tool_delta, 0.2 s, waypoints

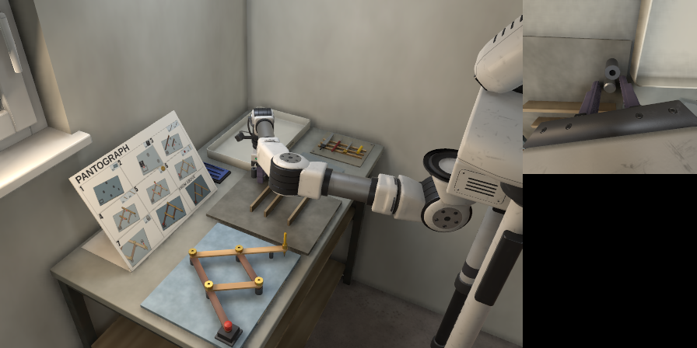R 7 898 1230, 0 100 -1, 24 1 97, 34. Camera 928, 0 59 81, 100 -1 0

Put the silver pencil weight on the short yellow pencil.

R500500500500500500492
